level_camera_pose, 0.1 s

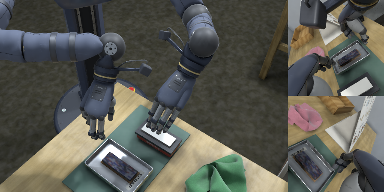R -106 742 537, 0 100 0, -37 0 -93, 50, tips 15 14 124, 24 79 125, 7 79 125, -10 41 66, -22 39 60. L 55 713 564, -8 100 5, 61 1 79, 96, tips 15 13 123, 21 -106 124, 4 -107 125, -13 -107 121, -28 -104 102. Base. Camera 867, 0 75 66, 100 0 0
R473686384500600500463500407050t500500500i500500500m500500500r500500500l500500500 L514678391492600505561501579096t500500500i500500500m500500500r500500500l500500500 B500500500

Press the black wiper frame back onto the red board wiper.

Rr500500499 L514677391492600506561500579096t500499500
